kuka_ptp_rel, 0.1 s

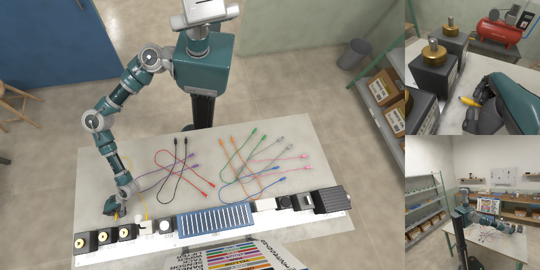R joints 55 41 -90 73 21 -66 145, 628 -306 17, 40 10 -91, 24 -97 0, 12, tips 18 28 106, 17 67 108, 7 44 74, -10 40 65, -21 39 60. Torso joints 807. Base. Camera 597 105 1142, -38 -6 -92, -18 98 1

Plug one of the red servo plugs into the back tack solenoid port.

PTP_REL {A1 -0.10, A2 -0.49, A3 0.13, A4 -1.47, A5 0.15, A6 0.82, A7 -0.34}
GRIP(12.3)
